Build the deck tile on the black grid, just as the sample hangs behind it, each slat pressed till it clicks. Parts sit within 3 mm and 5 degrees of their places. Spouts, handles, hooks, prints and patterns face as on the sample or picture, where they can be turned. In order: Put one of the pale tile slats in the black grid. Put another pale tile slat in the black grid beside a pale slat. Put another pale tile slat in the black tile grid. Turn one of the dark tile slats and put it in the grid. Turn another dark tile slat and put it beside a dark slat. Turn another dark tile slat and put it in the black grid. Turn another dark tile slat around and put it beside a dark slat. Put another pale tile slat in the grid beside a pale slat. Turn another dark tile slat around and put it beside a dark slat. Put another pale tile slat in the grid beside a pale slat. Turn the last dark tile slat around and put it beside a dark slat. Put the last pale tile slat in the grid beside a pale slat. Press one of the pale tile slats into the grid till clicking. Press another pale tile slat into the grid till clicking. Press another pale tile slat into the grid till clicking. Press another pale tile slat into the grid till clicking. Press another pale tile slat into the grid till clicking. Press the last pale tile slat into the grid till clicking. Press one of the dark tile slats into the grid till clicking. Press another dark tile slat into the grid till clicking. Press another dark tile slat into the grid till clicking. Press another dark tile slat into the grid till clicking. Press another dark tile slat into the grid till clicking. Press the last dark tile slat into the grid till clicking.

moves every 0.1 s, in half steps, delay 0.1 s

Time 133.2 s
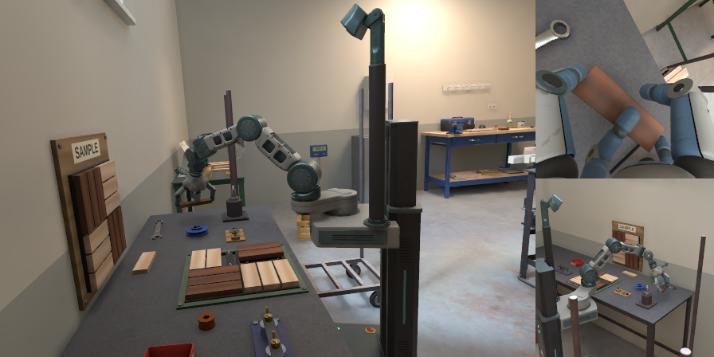C511 R412596630478587544590500545140t500421657i541500658m500580656r513500636e485516575

R508476433500460500500
R509480431499460498500
R509484431499460498500
R511488430500460500500
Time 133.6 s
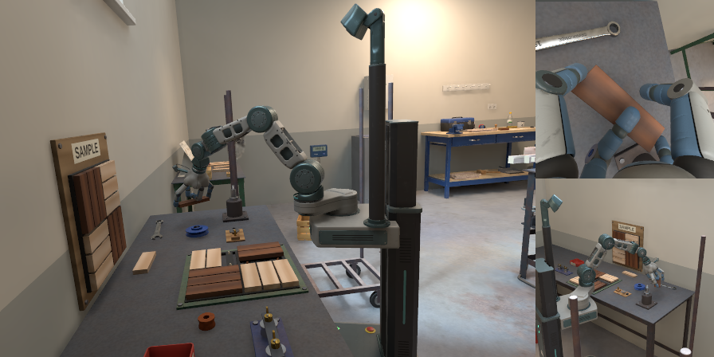C511 R413592615466587536572500569140t500421657i541500658m500580656r513500636e495508568

R514490430500460500500
R515494432497460500500
R515498432497460500500
R515500432500460500500
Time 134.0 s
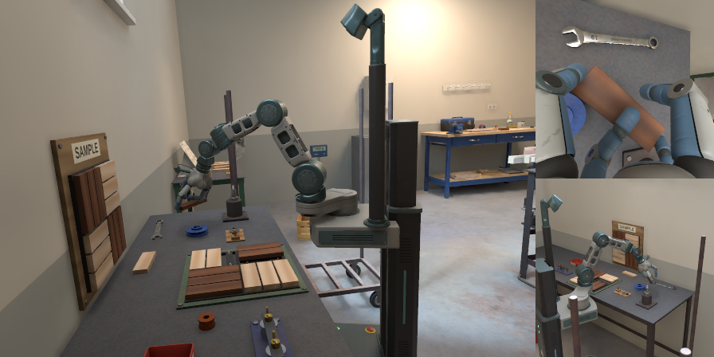C511 R415590600457587524549500587140t500421657i541500658m500580656r513500636e504503564

R518500429500460500500
R519500431499460498500
R522500434499460498500
R525500434499460498500
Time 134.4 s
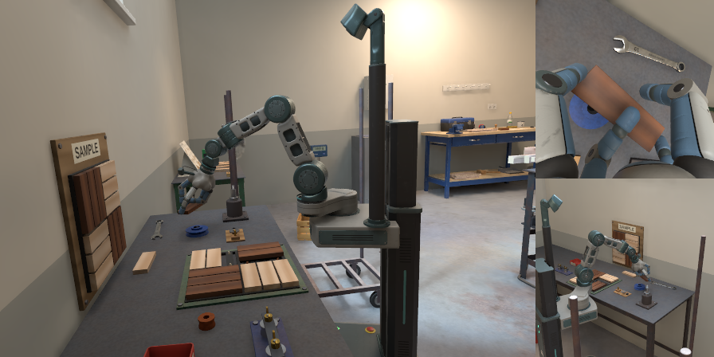C511 R419590585452587511521500598140t500421657i541500658m500580656r513500636e511500561

R526498433500460500500
R528498434500460500500
R529500436499458498500
R530500437499458498500
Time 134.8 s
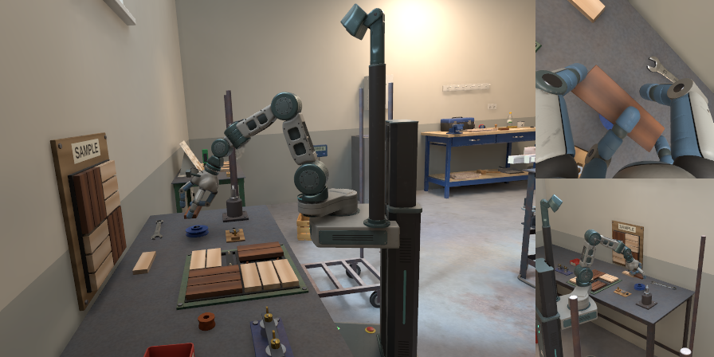C511 R424590570451587497491499600140t500421657i541500658m500580656r513500636e517498559

R532500439497460500500
R533500437497460500500e516500488
R536500440500460500500e516500488
R539500438500460500500
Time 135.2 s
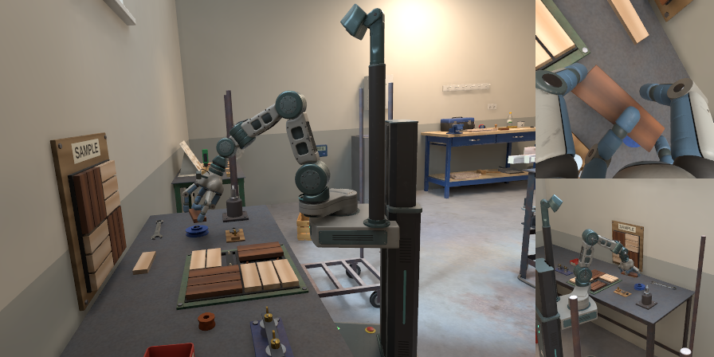C511 R431590556454587481462500593140t500421657i541500658m500580656r513500636e521498557

R538498443499460498500
R540500442499458498500
R543500442500458500500
R544500444500460500500
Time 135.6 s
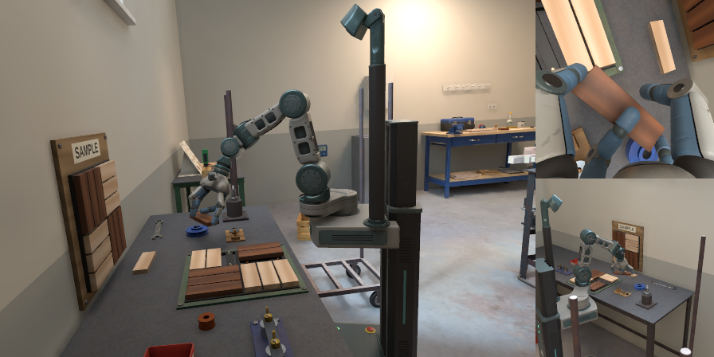C511 R440590543462587469436500577140t500421657i541500658m500580656r513500636e524497556

R547500447499460498500
R548498448499460498500
R549500450499460498500
R552500450499460498500
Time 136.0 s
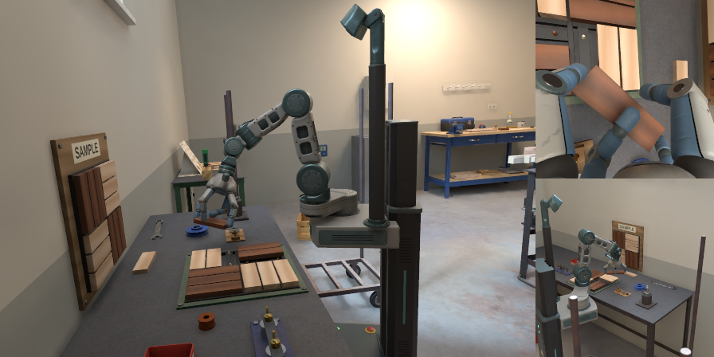C511 R450590531473587459417500555140t500421657i541500658m500580656r513500636e527496554

R552500453500460500500
R553504454500458500500
R555508453499458498500
R556514457499460498500
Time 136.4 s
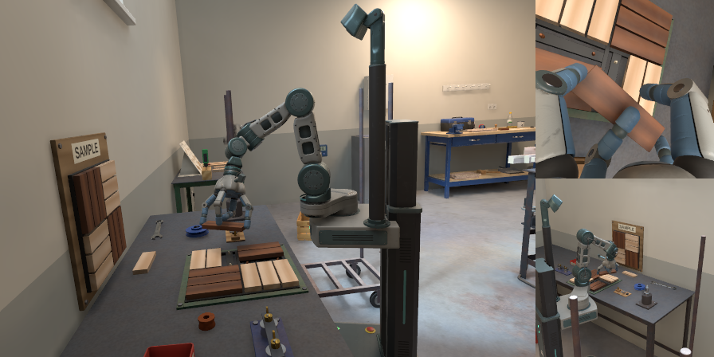C511 R462590521486587453404500528140t500421657i541500658m500580656r513500636e529496553

R557518459500460500500
R561524458500460500500
R566534457499460498500
R573544456500468500500
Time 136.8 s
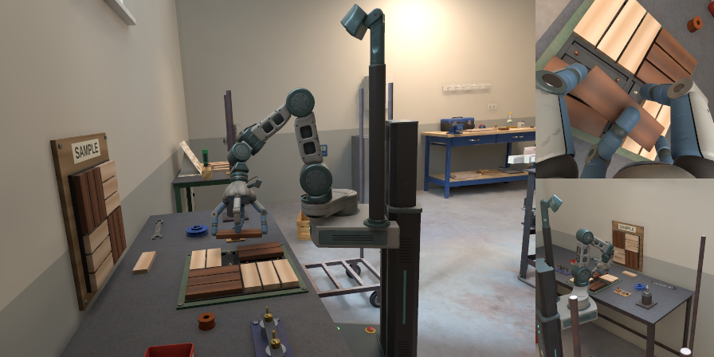C511 R475595511501587451400500498140t500421657i541500658m500580656r513500636e529496551

R577552458500478500500e508504472
R565544468500488500500e511504472
R546532479e511504480
R522516492
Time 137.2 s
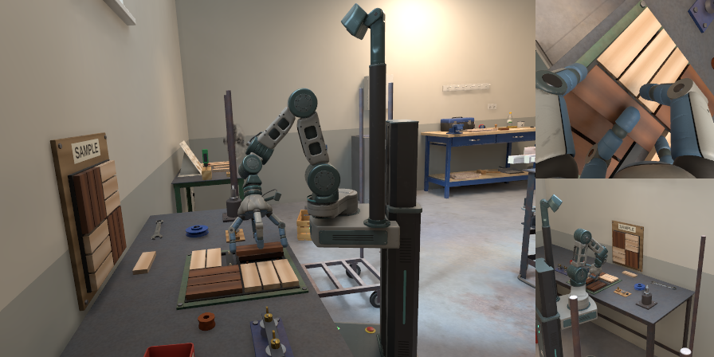C511 R489605503508587451401500484140t500421657i541500658m500580656r513500636e529497547

hold
R500500500
hold
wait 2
R499510498499500498500
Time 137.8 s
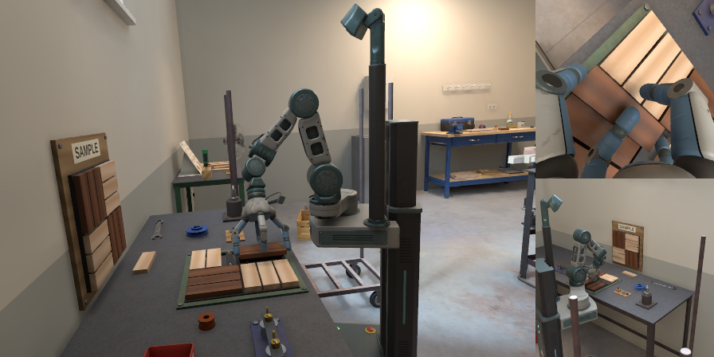C511 R491606502508587451401500484140t500421657i541500658m500580656r513500636e530497545

R497520497
R496522498499500498500
R500518500499500498500e485510495
R501516502e491512492
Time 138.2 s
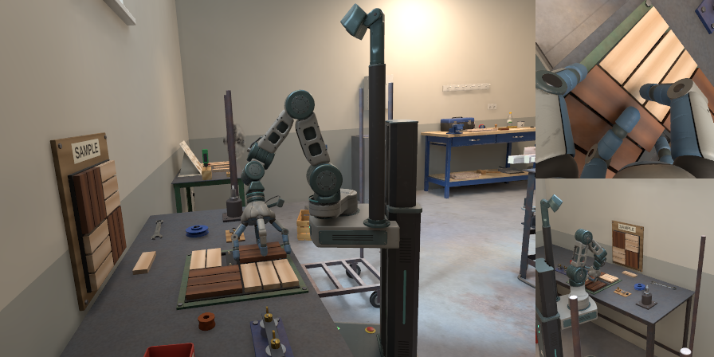C511 R490610502509586451401501484140t500421657i541500658m500580656r513500636e526498545

R500514500
hold
R498502501
hold
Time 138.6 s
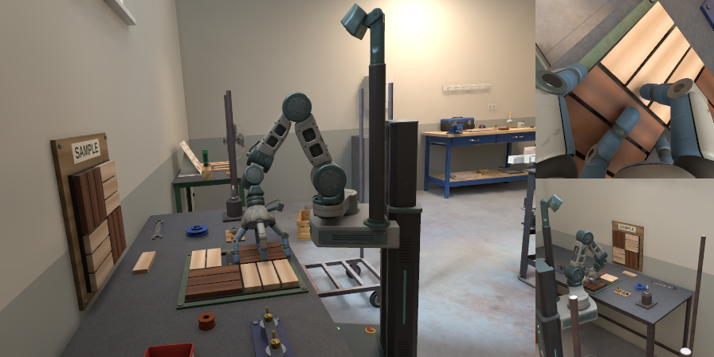C511 R490612502509586450401501484140t500422657i541500658m500580656r513500636e524500544

R500500500
Rt500490500m500505501
Rt500488500m500504501
Rt500489500
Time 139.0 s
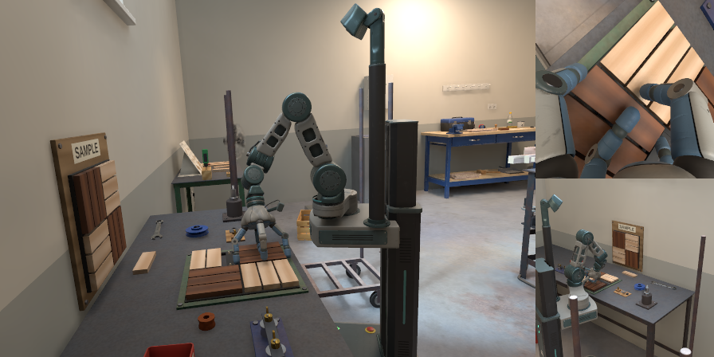C511 R490612502509586450401501484142t500420658i541500658m500581656r513500636e524500544

Rt500496499m500505500
Rt500501500
Rt500503500m500502501
hold
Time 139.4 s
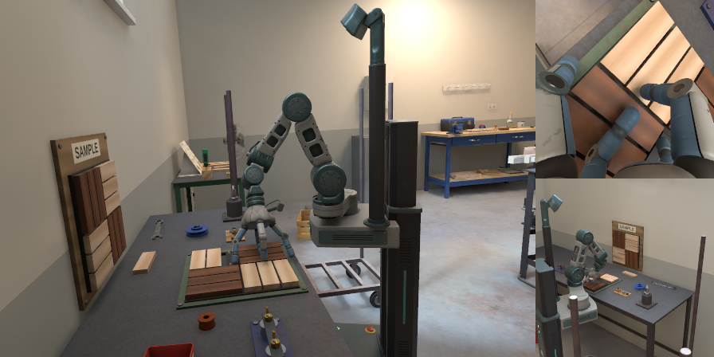C511 R490612502509586450401501484158t500410657i541500658m500588657r513500636e524500544

Rt500502500
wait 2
R496484501
R484466503
R460452505500506500500
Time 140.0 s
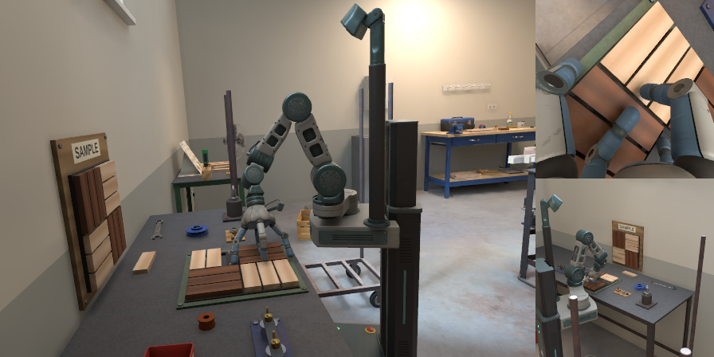C511 R490611502509586450401501484155t500413658i541500658m500587658r513500636e525500545

R436450508500514500500
R428456509499524498500
R431468509499534498500
R434476509498538501500
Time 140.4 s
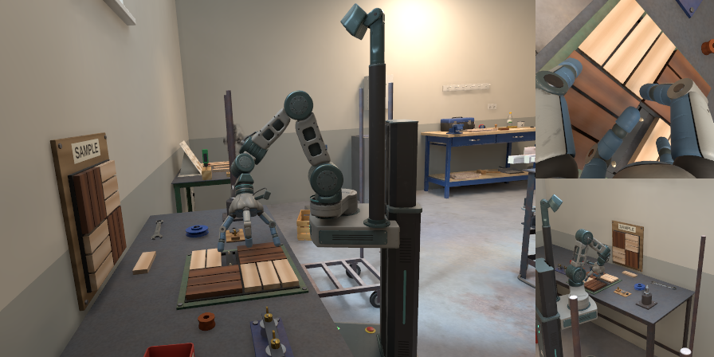C511 R478601504504586450400501494155t500413658i541500658m500587658r513500636e526499546

R433482508498538501500
R433488508498538501500
R431492509498540501500
R433492508498540501500
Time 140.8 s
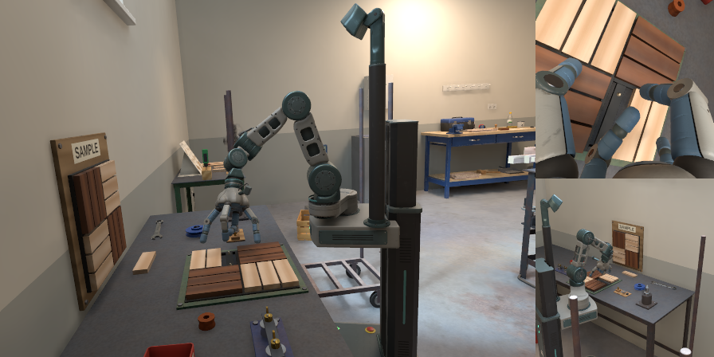C511 R464597505490586450402502522155t500413658i541500658m500587658r513500636e524499547

R431494509498538501500
R431496509500538503500
R431498509500538503500
R433500508500538503500
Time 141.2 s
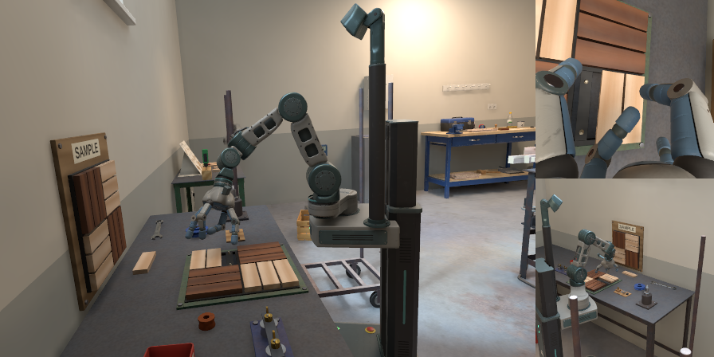C511 R449596508476586454413502548155t500413658i541500658m500587658r513500636e521500546

R433502508500538503500
R431502506500538503500
R431502506500538503500
R433506508500538503500e477522480
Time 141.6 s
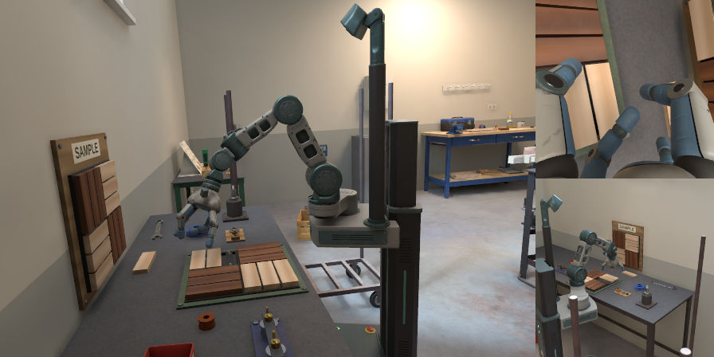C511 R434596509464585462429501571155t500413658i541500658m500587658r513500636e516502544

R433508508500538503500
R434510506500538503500
R431512506500538503500
R431516506500540503500
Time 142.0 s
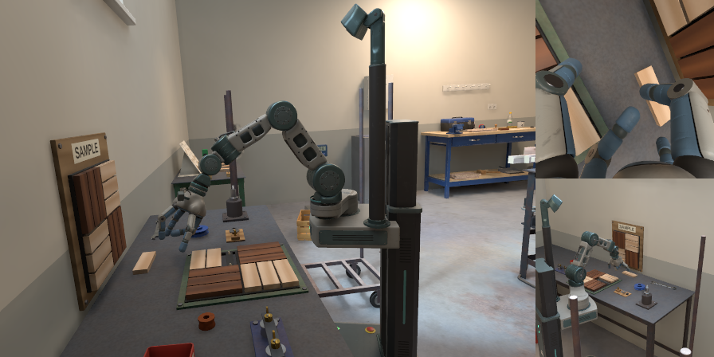C511 R419598511454585474452501588155t500413658i541500658m500587658r513500636e510507540

R431520506501538502500
R426526509501532502500
R424532510500526503500
R436532508500516503500
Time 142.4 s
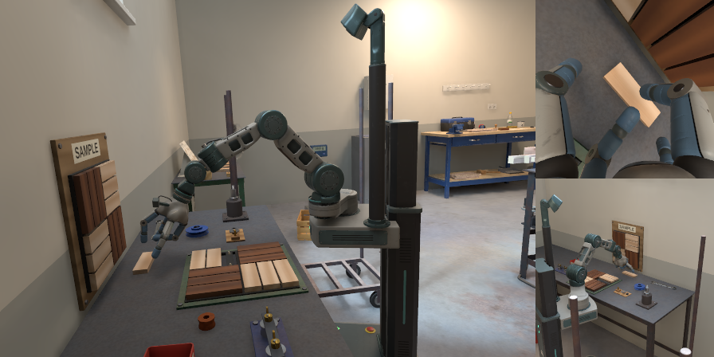C511 R404602513448584487477501597155t500413658i541500658m500587658r513500636e500514536

R454524505
R477512504
R493504504
hold
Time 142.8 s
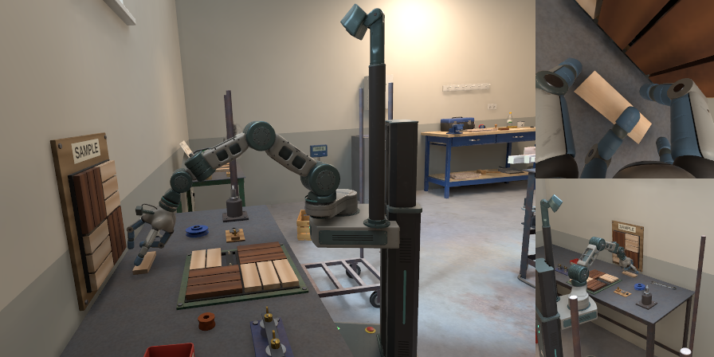C511 R393607515447584491484500599155t500413658i541500658m500587658r513500636e492521535

R500500500500500500500
R500500500
hold
hold
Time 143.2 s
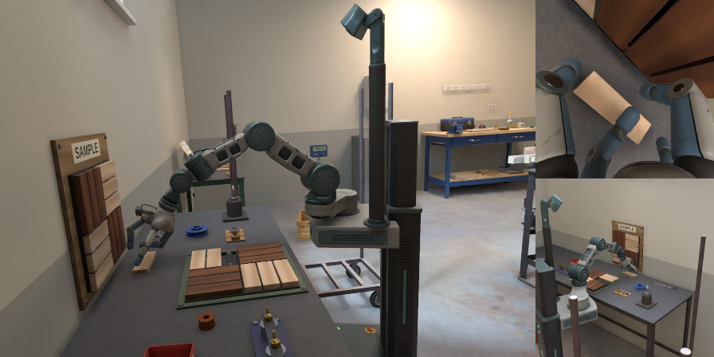C511 R393607515446584491484500599155t500413658i541500658m500587658r513500636e492521535

hold
R503518503500502500500
R504534505500504500500
R503540503
R501534502
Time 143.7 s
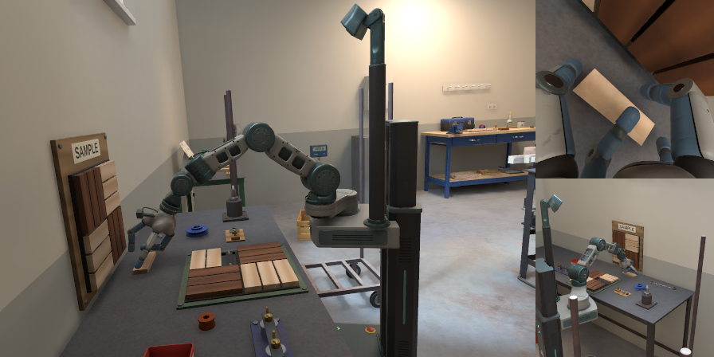C511 R394611515446584492485500599155t500413658i541500658m500587658r513500636e491522535

R501520502
hold
hold
hold
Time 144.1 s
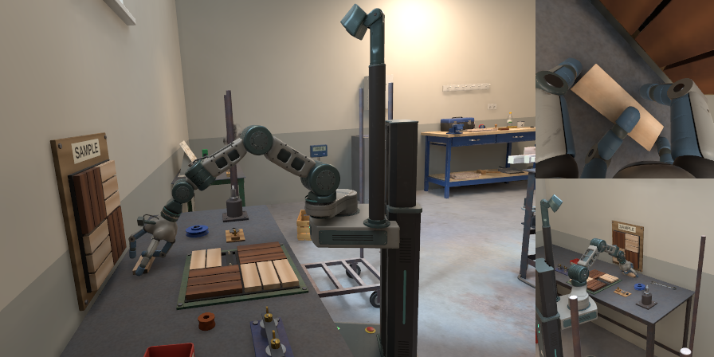C511 R394615515446584492486500599155t500413658i541500658m500587658r513500636e490524535

Rt500508500m500496500
hold
Rm500495500
Rm500495500
hold
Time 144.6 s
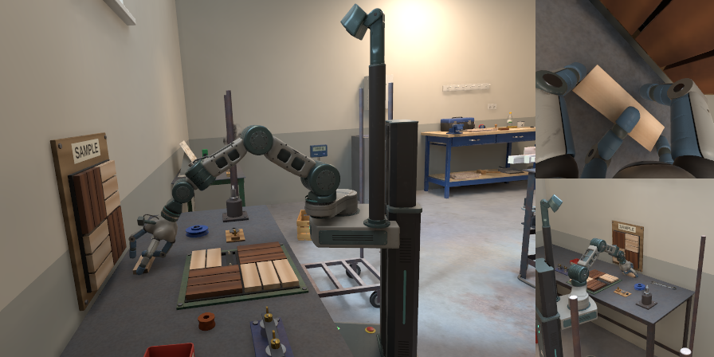C511 R394615515446584492486500599143t500421657i541500658m500582658r513500636e490524535

Rt500501500m500495499
Rt500502500
Rt500503501m500496499
Rt500504501m500494500
Rt500505501m500492501
Rt500505501m500491502
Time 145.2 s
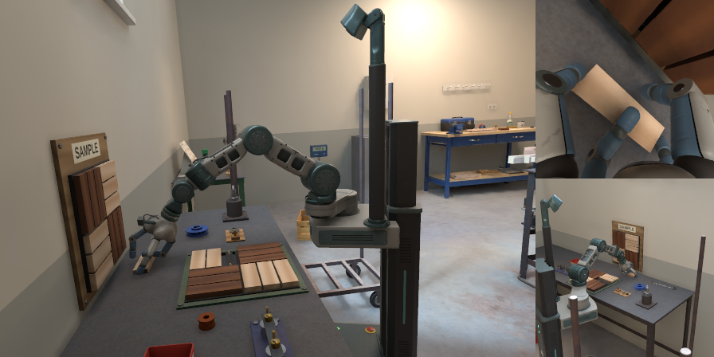C511 R394615515446584492486500599140t500421658i541500658m500580656r513500636e490524535

hold
R500496500
R506484500
R516468500
R540452497
R564442495499500498500
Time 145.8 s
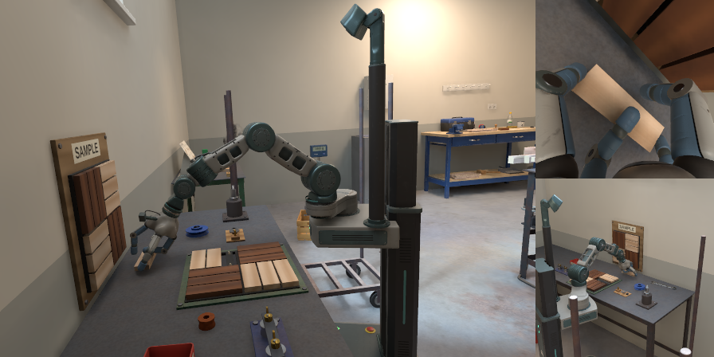C511 R396611515446584492485500599140t500421658i541500658m500579657r513500636e492522535

R587448494497500500500
R598460495496500498500e591448498
R608476494496500498500
R611486494496498498500
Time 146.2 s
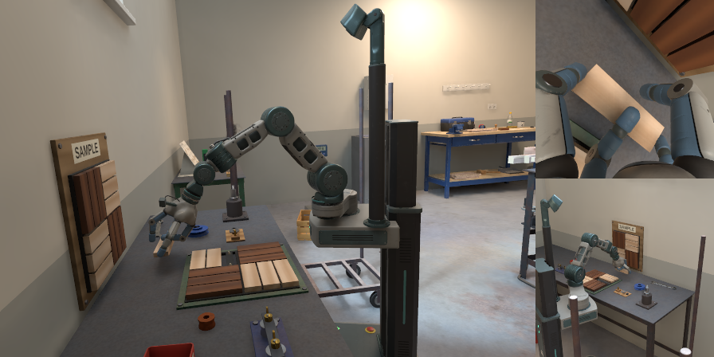C511 R415601514446584489485503599140t500421658i541500658m500579657r513500636e508511535

R611494494496498498500
R611500494495500497500
R613508493495500497500
R611514491496498498500
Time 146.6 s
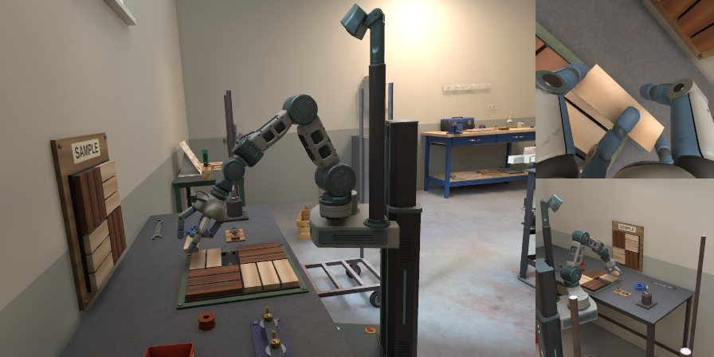C511 R438600512447583486484507598140t500421658i541500658m500579657r513500636e526502535

R604520492
R597522493497498497500
R575522496
R550518497
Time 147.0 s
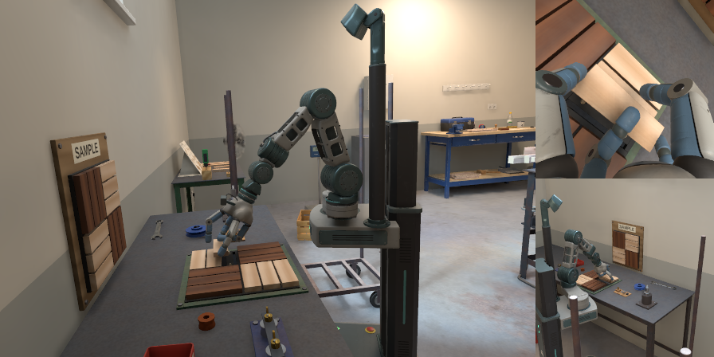C511 R460604510448583483483510598140t500421658i541500658m500579657r513500636e541498535

R523510499
R507504499
hold
hold
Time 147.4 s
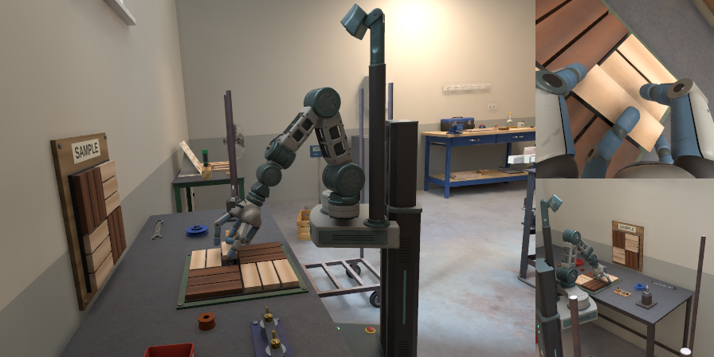C511 R464606510448584483483510598140t500421658i541500658m500579657r513500636e544498535

hold
hold
R500510503
R500520503498502501500
R500522503
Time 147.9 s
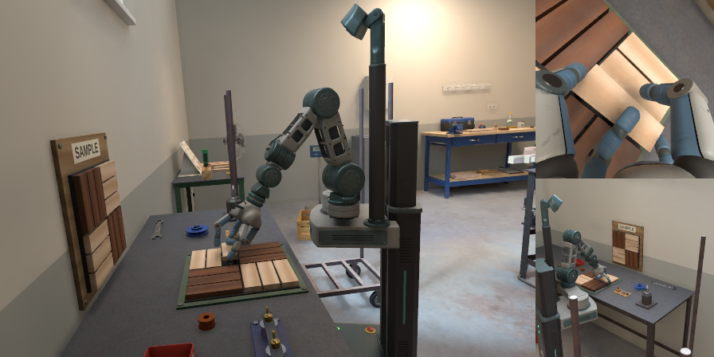C511 R464608510448584483483510598140t500421658i541500658m500579657r513500636e544498535

R501520502
hold
R500504500
R500500500
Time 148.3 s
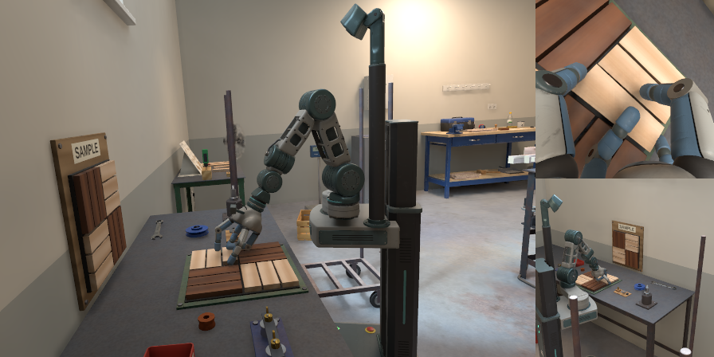C511 R464611510447583483484510598140t500421658i541500658m500579657r513500636e540499534

hold
hold
hold
Rt500488500m500505501
Rt500489500m500503501
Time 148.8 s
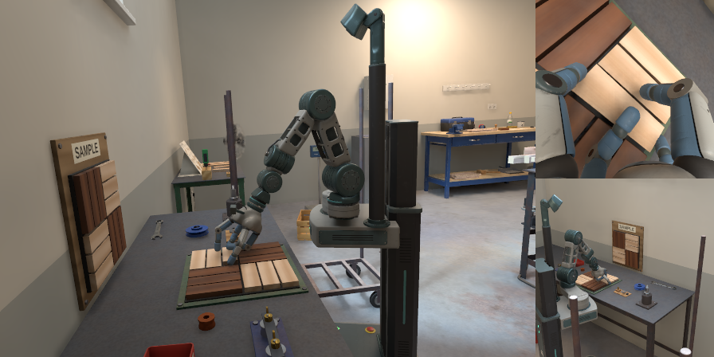C511 R464611510447583483484510598140t500421658i541500658m500580657r513500636e540499534

Rt500488499
Rt500497499m500505500
Rt500502500
Rt500505500
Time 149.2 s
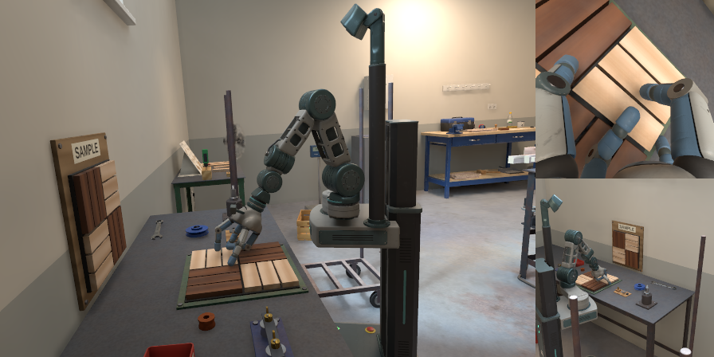C511 R464611510447583483484510598157t500408657i541500658m500584658r513500636e540499534

hold
hold
hold
R500482500503500497500
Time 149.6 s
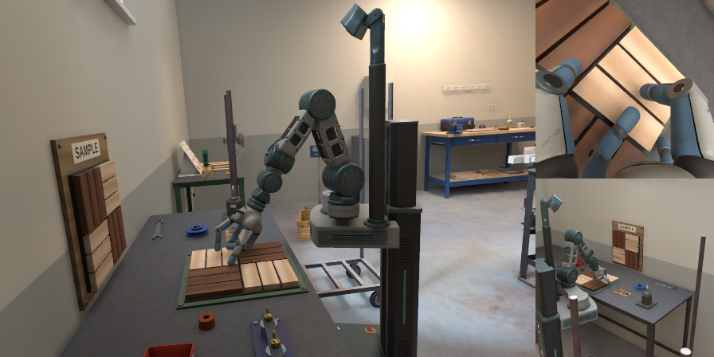C511 R464611510447583483484510598155t500413657i541500658m500587657r513500636e540499534

R500466500507500496500
R499458498513500497500
R500462500517500496500
R499476498512502495500
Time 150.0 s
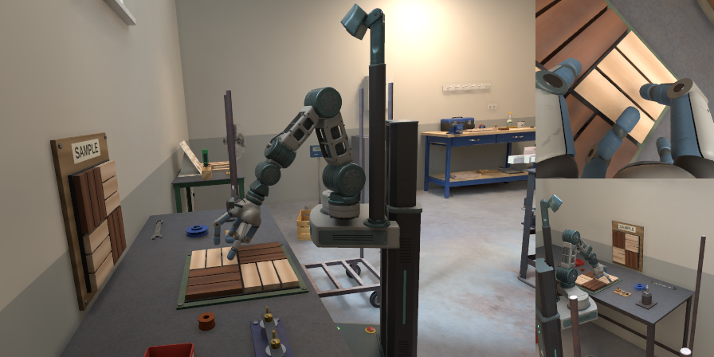C511 R464604510449585488484504599155t500413657i541500658m500587657r513500636e545498534

hold
R498500501502500499500
hold
hold
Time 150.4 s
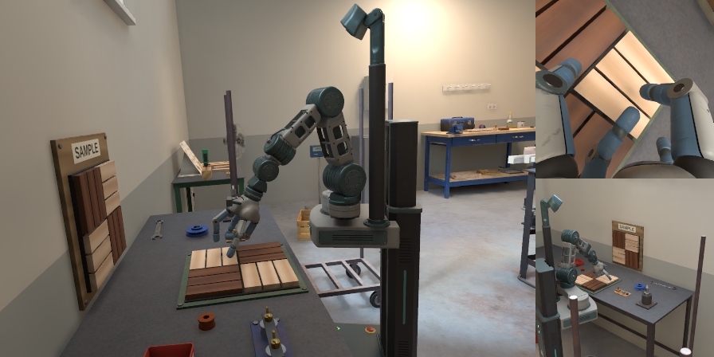C511 R464602510451587492484500599155t500413657i541500658m500587657r513500636e547498534

Rt500511500m500494500
Rt500530503m500480504
Rt500531502m500478504
Rt500525499m500480503
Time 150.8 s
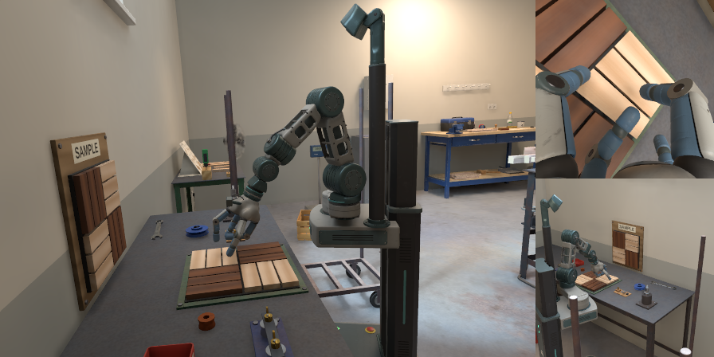C511 R464603510451587492484500599124t500433659i541500658m500576660r513500636e547498534

Rm500486500
Rm500490499
Rm500492498
Rm500493498
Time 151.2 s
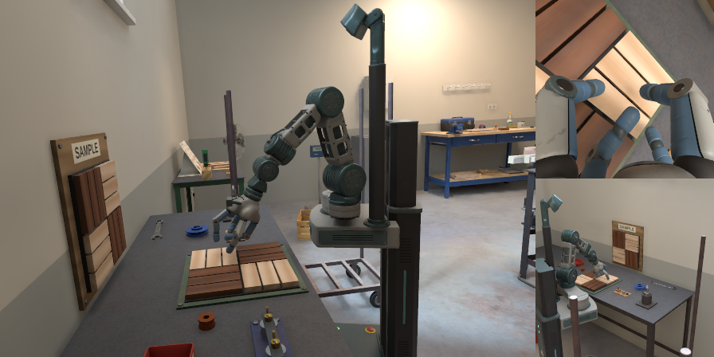C511 R464603510451587492484500599089t500450658i541500658m500558660r513500636e547498534

Rm500493498
Rm500494498
hold
Rm500498499
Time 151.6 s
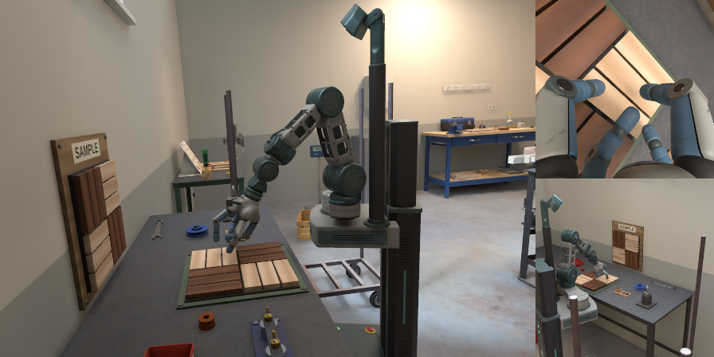C511 R464603510451587492484500599081t500451658i541500658m500551658r513500636e547498534

R500502500
R500510500
R500520500
R500526500
R500526500
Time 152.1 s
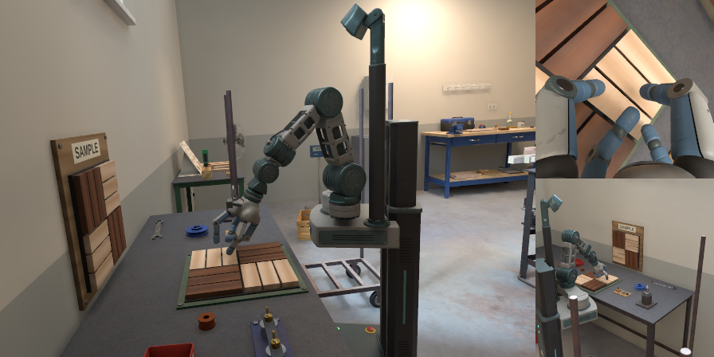C511 R464605510451587492484500599080t500451658i541500658m500549657r513500636e545498533

R501526502
R500524500
R502522499
R502524499
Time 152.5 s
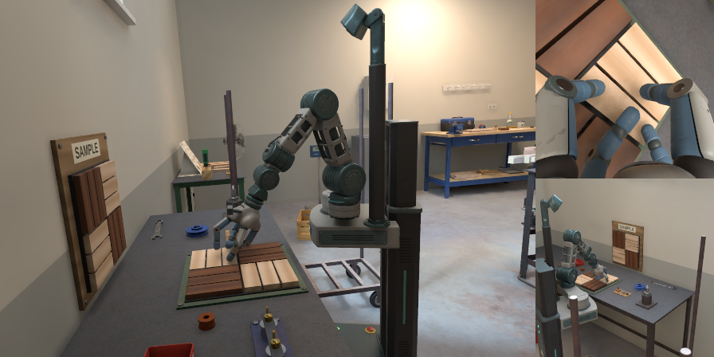C511 R464609510450586492484500599080t500451657i541500658m500549657r513500636e542499532

R500524500
Rt500498501m500499502
Rm500498503
Rt500497502m500496503
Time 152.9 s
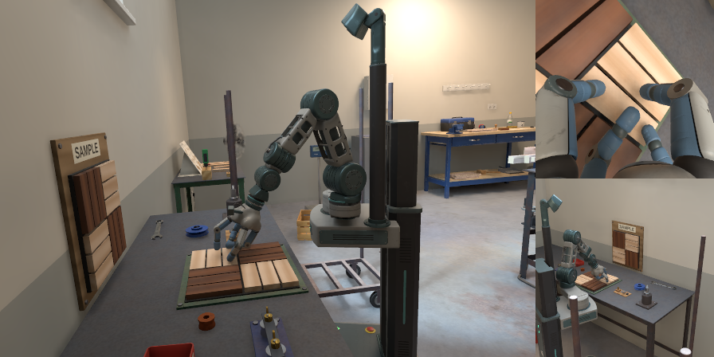C511 R464609510450586492484500599080t500451657i541500658m500550657r513500636e541499532

Rm500496503
R500530497
R500536497
hold
